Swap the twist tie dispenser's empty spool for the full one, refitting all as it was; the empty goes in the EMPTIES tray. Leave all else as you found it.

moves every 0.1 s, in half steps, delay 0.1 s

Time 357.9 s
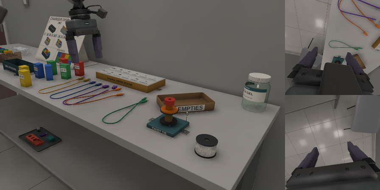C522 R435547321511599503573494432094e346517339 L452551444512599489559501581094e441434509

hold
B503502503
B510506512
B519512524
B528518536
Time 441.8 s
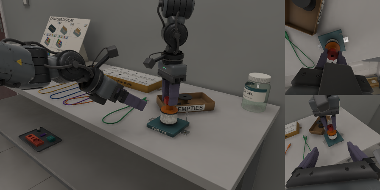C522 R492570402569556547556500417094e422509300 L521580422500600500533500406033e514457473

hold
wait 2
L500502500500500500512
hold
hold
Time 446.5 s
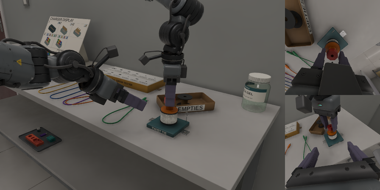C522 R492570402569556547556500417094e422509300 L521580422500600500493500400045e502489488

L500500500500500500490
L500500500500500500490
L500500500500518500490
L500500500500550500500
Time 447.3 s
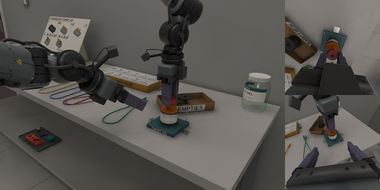C522 R492570402569556547556500417094e422508300 L521580422500600500435500424035e505484488

L500500498500610500500e517468493
L500500498500610500500
L500500498500610500500
L500500498500610500500e514468488
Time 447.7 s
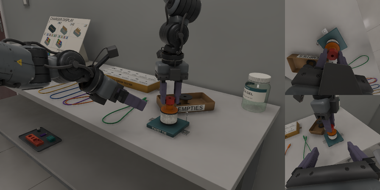C522 R492570402569556547556500417094e422509300 L521580422500600500400500497035e508478486

L500500498500610500500
L498500498500610500500
L498500498500608500500e513464482
L498500498500608500500
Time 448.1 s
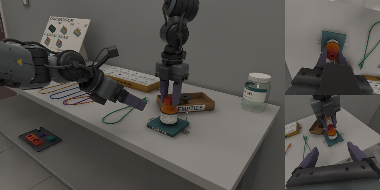C522 R493570402569556547556500417094e422509300 L521580422500600500424500565035e511471484

L498500498500610500500
L498500498502610500500
L498500498502610500500e505476483
L498500500500608500500e503490491
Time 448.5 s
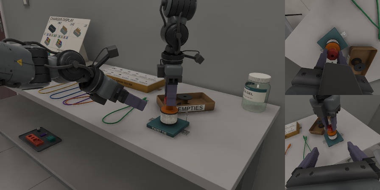C522 R493570402569556547556500417094e422509300 L521580422500600500507500600035e513464479

L498500500500610500500e501496496
L498500500502610500500e500500498
L498500500502610500500e500502498
L498500500500610500500e500502500
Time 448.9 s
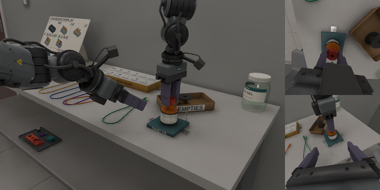C522 R493570402569556547556500417094e422509300 L521580422500600500578500562035e514462478

L498500500500610500500e500500500
L498500500502608500500e500498498
L498500500500608500500e499504504
L498500500500610500500e499504504
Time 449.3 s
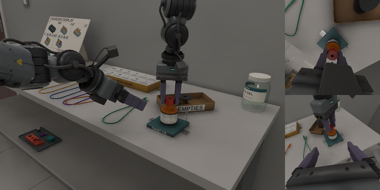C522 R493570402569556547556500417094e422509300 L521580422500600500599500484035e514462477

L500500500500610500500e501494496
L500500500500610500500
L500500500500602500500
L500500500500590500500
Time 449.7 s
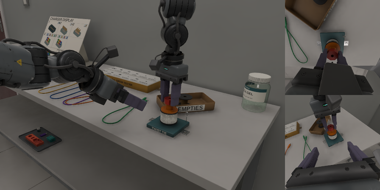C522 R492570402569556547556500417094e422509300 L521580422500600500555500416035e514461476

L500500500500564500500
L500500500500528500500
hold
hold
